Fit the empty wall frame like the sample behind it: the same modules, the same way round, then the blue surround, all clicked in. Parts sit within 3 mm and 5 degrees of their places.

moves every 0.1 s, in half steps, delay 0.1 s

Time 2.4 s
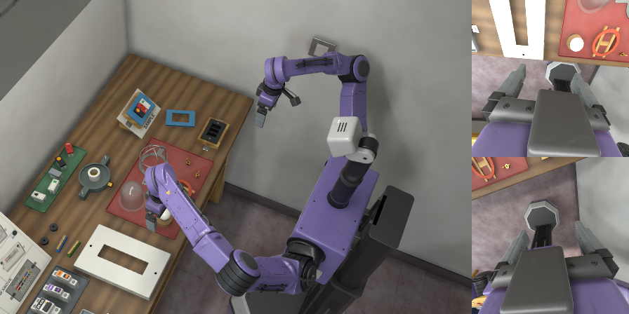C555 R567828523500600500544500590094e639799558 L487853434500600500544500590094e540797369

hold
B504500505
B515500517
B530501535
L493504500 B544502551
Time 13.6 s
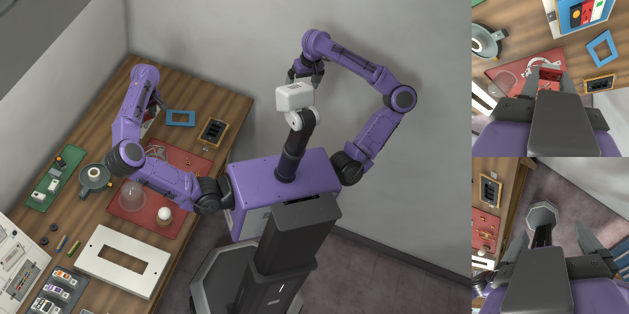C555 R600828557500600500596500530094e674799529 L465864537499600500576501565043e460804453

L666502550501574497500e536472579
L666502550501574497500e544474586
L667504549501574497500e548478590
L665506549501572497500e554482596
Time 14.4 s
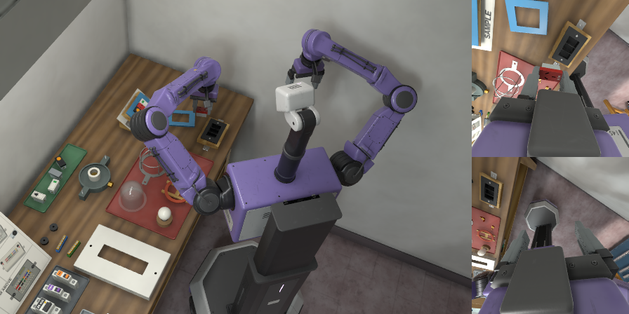C555 R600828557500600500596500530094e674799529 L517866553499600499599501489043e475797480

L567624519501544497500
L536624508501530497500e502550556
L516602502e493544538
L507578500
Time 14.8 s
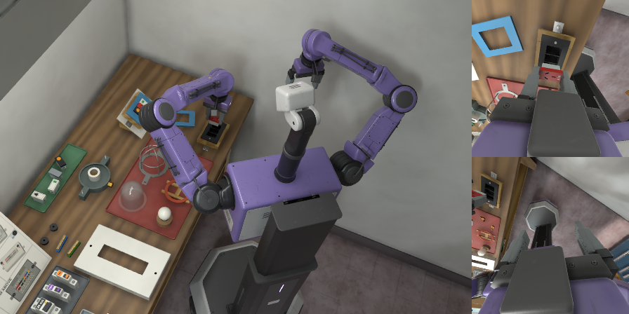C555 R600828557500600500596500530094e674799529 L528884556499600499594500466043e479803493

L502546499
hold
hold
L500502500
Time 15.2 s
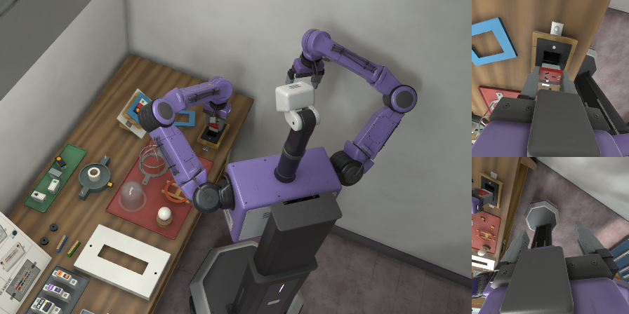C555 R600828557500600500596500530094e674799529 L528892556500600500593500464043e478807496

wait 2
L500502500
L501506502
L501510502
L501514502
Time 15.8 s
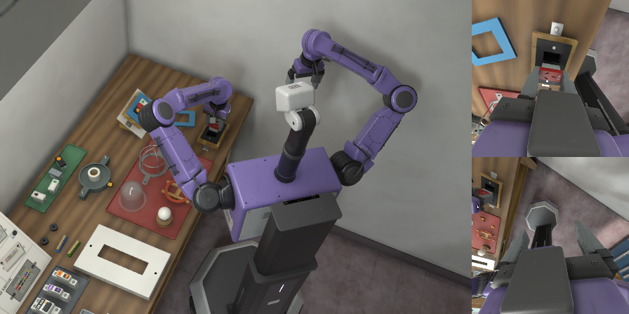C555 R600828557500600500596500530094e674799529 L528892556500600500593500464043e478807496

L500514500
L500514500
L499514498
L500514500
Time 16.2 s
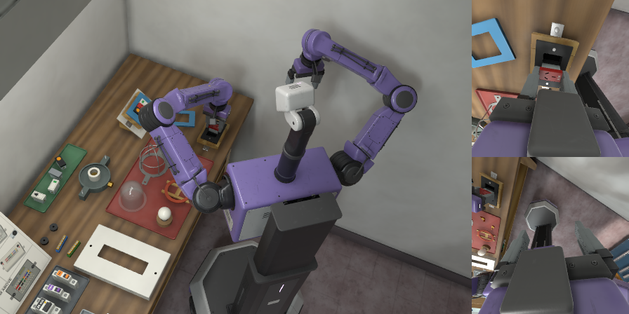C555 R600828557500600500596500530094e674799529 L528895557500600500593500464043e478808497

L500516500
L501518502
L500516500
L500514500
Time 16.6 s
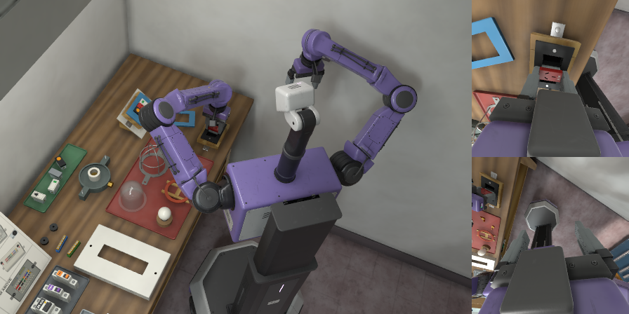C555 R600828557500600500596500530094e674799529 L528897556500600500593500464043e479809497

L500512500
hold
hold
hold
L501510502
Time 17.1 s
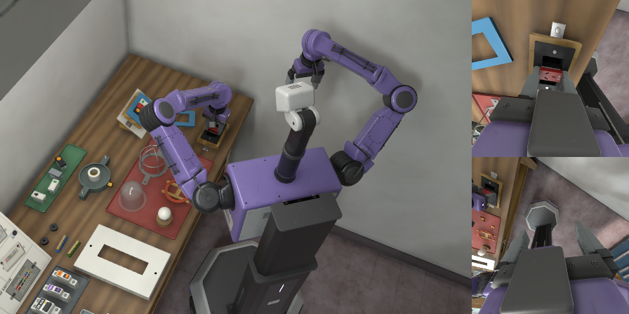C555 R600828557500600500596500530094e674799529 L528898556500600500593500464043e479809498

L500516500
L500520500
L500524500e494516506
L500526500
hold
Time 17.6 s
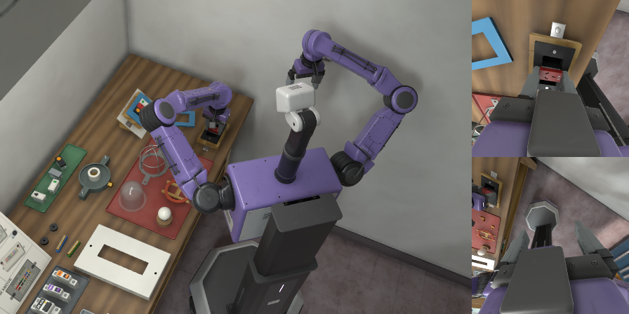C555 R600828556500600500596500530094e674799529 L528899556500600500593500464043e479809498

L501524502
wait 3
L501518502
L501510502
L501504502
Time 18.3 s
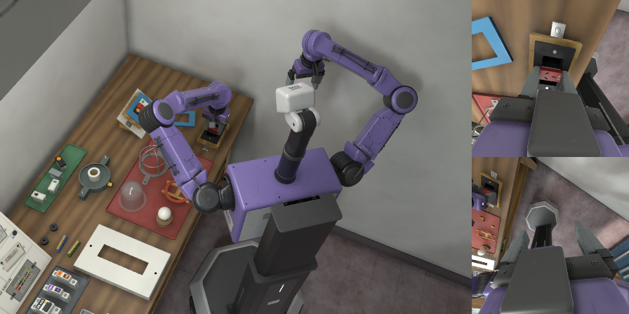C555 R600828556500600500596500530094e674799529 L528899556500600500593500464043e478810498

L501498502
hold
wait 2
L501496502
L501494502
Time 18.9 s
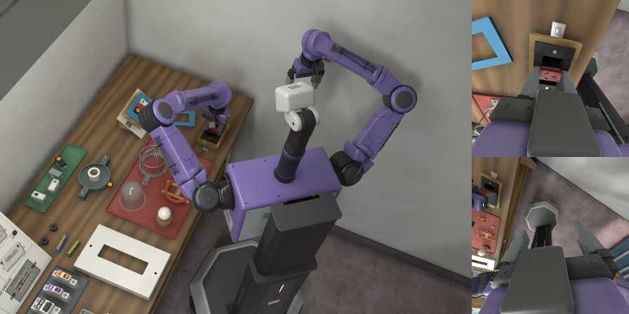C555 R599828557500600500596500530094e674799529 L528899556500600500593500464043e478810498

hold
hold
L501496502500500500514
hold
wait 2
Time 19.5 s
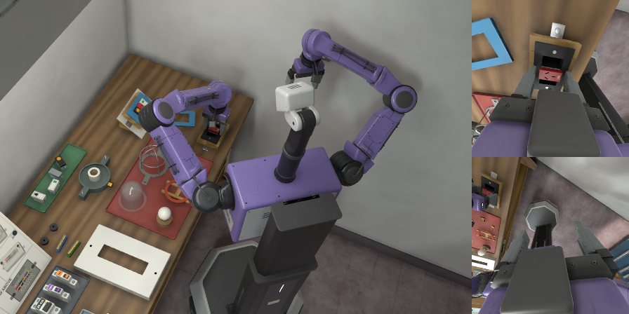C555 R600828557500600500596500530094e674799529 L528898557500600500593500464057e478810498

hold
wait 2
L500478500
L500452500500498500500
L497412499500496500500e499466469
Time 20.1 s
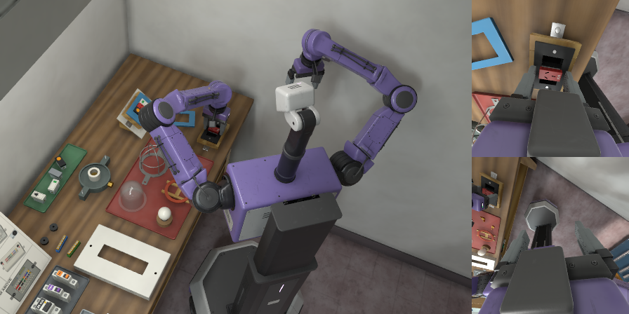C555 R600828557500600500596500530094e674799529 L528897557500600500593500464057e478809498

L491384494500490500497e496456457
L465370479500480500500e484452434
L436372463500470500496e470454412
L399402443500460500500e451468394
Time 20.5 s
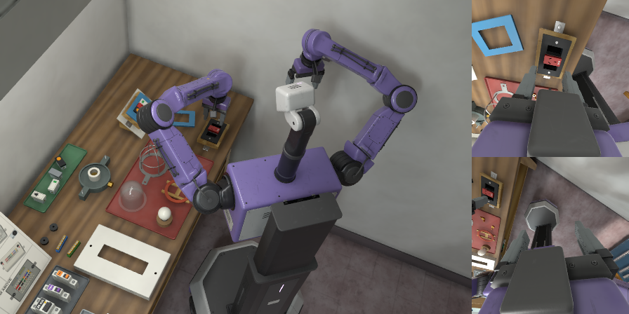C555 R600828557500600500596500530094e674799529 L526880555500600500596500470050e478803492

L374436429500454500497e435488380
L355470419498450501500e427510376
L349490417498448501500e426528374
L345498414498448501500e430546374
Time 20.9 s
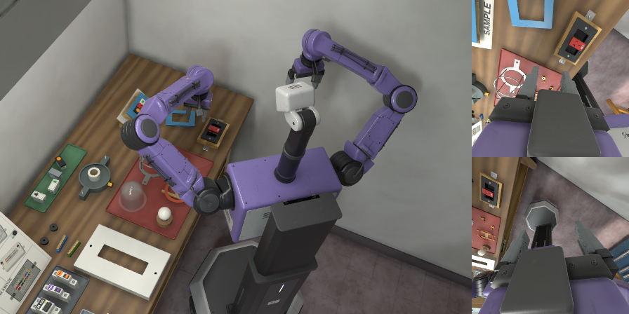C555 R600828557500600500596500530094e674799529 L510869546500600501600500491047e469800474

L347502413497448499500e425578377
L347502413497448499500e423616383
L347504413497448499500e427648395
L343504415498448501500e442664406
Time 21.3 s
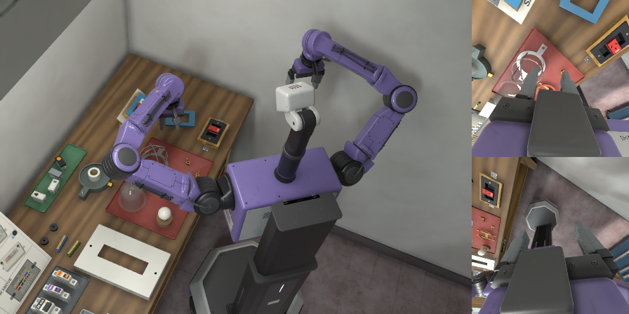C555 R600828557500600500596500530094e674799529 L483868532501600501598499522047e457810454

L343506415497448502500e461662418
L342506414498446504500
L342504414497446502500
Re502500499 L342504414497446502500e505596445
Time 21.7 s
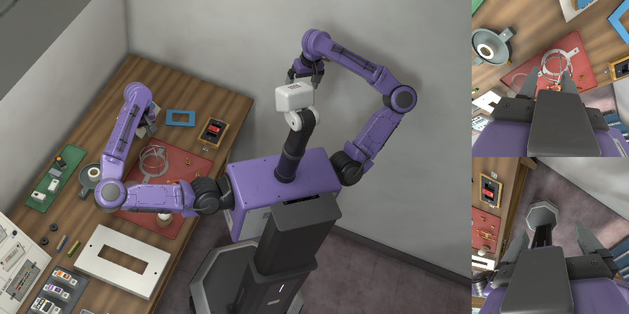C555 R600828557500600500596500530094e674799529 L459869519501600501588499548047e449836440

L342504414498448501500e509570451
L342504414497448502500
L341502412497446502500
L341502412497446502500
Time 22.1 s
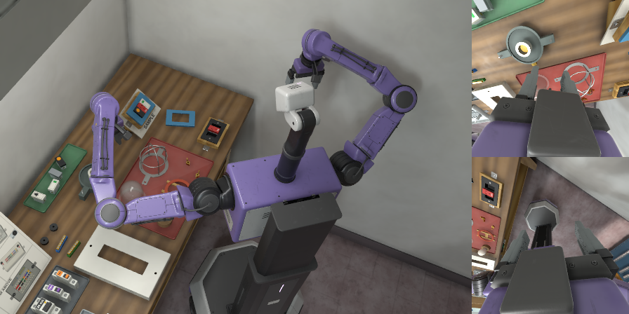C555 R600828557500600500596500530094e674799529 L438869507501600501573498568047e450849432

L343504411498446501500e505506482
L344506413499448503500e502496492
L347516413498448504500
L359544422498452504500
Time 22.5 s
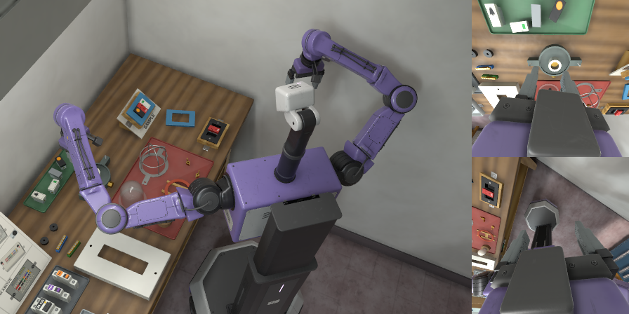C555 R600828557500600500596500530094e674799529 L410869492501600501548499588047e451851429

L377576431497456502500
L411604450498466501500
L443614467499478503500
L472604482
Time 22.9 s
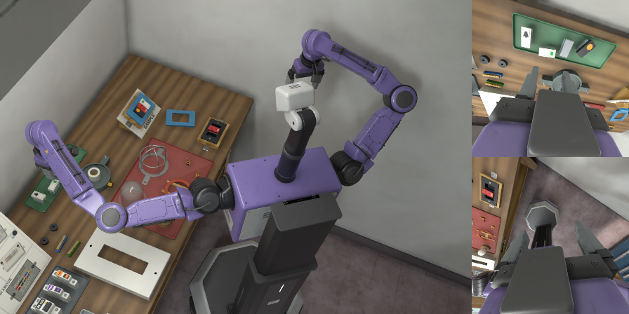C555 R599828557500600500596500530094e674799529 L392880483501600500527499596047e451851429

L487580491
L496550498
hold
hold
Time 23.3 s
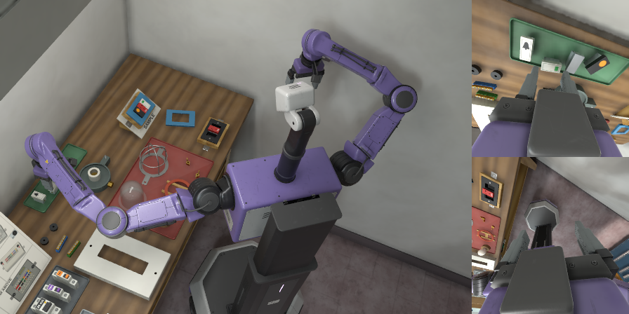C555 R600828557500600500596500530094e674799529 L390892481500600500525500597047e452855427

hold
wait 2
L502502499
L503506501
L504510500
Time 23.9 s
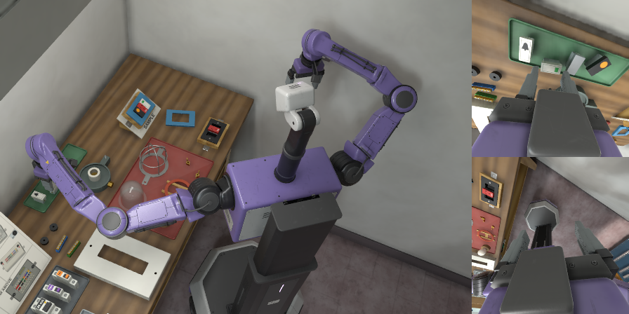C555 R600828557500600500596500530094e674799529 L390893481500600500525500597047e452855427

L506514501
L503514501
L503516501
L500516500
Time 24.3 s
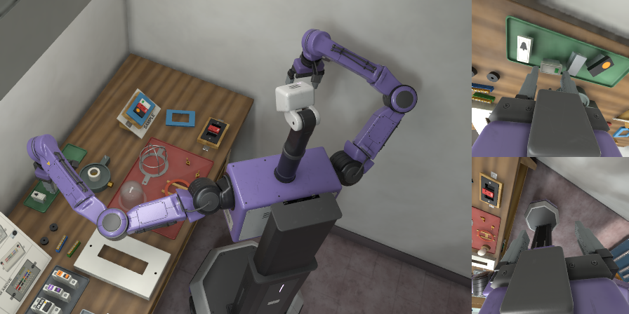C555 R600828557500600500596500530094e674799529 L390895481500600500525500597047e452856426

L502516499
L500516500
L500514500
L500514500
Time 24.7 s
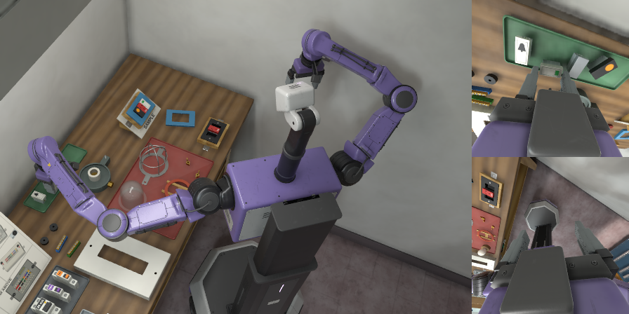C555 R600828557500600500596500530094e674799529 L391898481500600500525500597047e452857426

L500512500
hold
hold
hold
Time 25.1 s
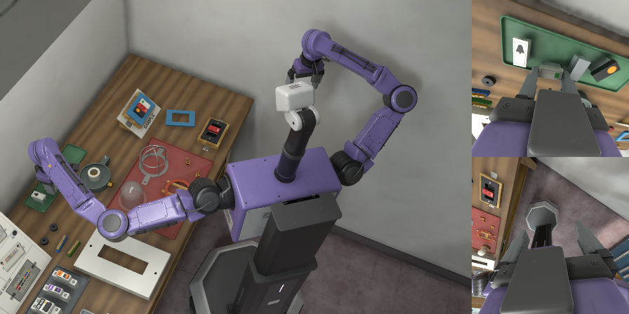C555 R600828557500600500596500530094e674799529 L390900481500600500525500597047e453857426

hold
L500500500500500500460
L501500502500500500460
L501500502500500500460
L501500502500500500490
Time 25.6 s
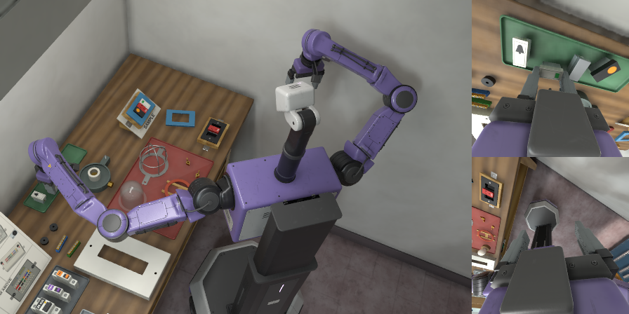C555 R600828557500600500596500530094e674799529 L391900481500600500525500597043e453857426

L500500500500500500490
L500500500500500500490
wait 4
L500478500
L500450500500502500500
L500410500500510500500
L503380501500524500500
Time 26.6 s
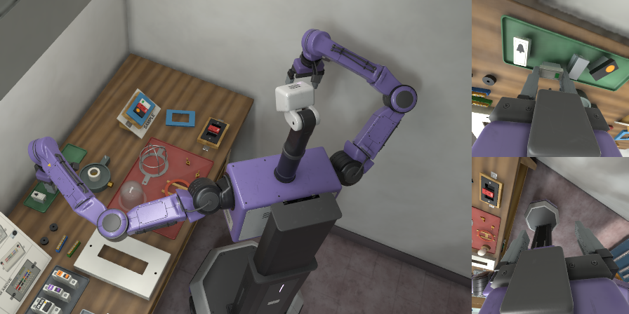C555 R599828557500600500596500530094e674799529 L390898481500600500525500597043e452857426

L512360507500548500500
L526358514497570499500
L549374528498588501500
L569400541498598501500
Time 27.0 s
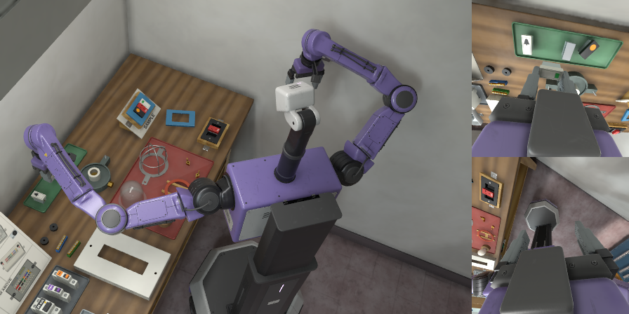C555 R600828557500600500596500530094e674799529 L392878482500600501543499590043e451851429

L588434552500602500500
L602462558499602498500
L609484563499602498500
L613494565499604498500
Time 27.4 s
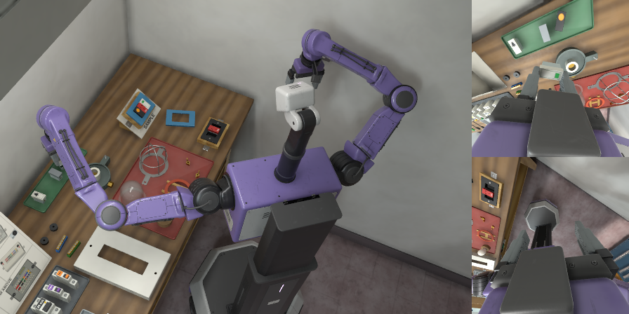C555 R600828557500600500596500530094e674799529 L402865488499600500579500561043e450848430

L614500567499604498500
L616502566499604498500
L616502566499602498500
L616502566499602498500
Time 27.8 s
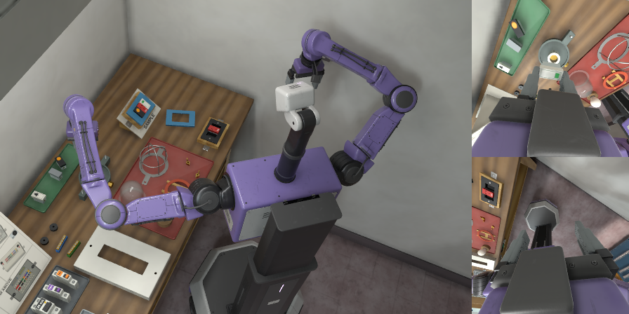C555 R600828557500600500596500530094e674799529 L419864498499600500599501511043e450848431

L616502566501604497500
L616502566501604497500
L616502566501604497500
L616500566502604499500
